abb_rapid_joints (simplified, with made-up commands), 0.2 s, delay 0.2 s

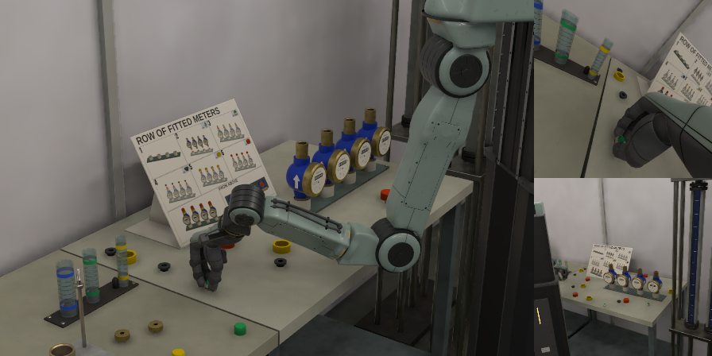R joints 0 9 107 -35 -97 55, 577 -107 22, 1 -2 -100, 41 -91 3, 11, tips 20 39 148, 31 68 150, 8 70 150, -13 48 78. Torso joints 650. Base. Camera 753 1593 941, -17 -92 -37, -98 18 0
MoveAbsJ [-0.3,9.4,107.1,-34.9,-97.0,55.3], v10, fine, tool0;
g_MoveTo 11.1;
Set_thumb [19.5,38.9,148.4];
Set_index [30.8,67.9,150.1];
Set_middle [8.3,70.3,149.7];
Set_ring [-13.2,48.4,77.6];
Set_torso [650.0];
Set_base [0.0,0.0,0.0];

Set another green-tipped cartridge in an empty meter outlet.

MoveAbsJ [0.4,9.9,109.8,-35.0,-99.2,53.0], v100, fine, tool0;
g_MoveTo 0.0;
Set_thumb [20.1,45.9,146.6];
Set_index [30.1,64.7,149.0];
Set_middle [8.3,67.0,148.5];
Set_ring [-13.2,48.4,73.3];
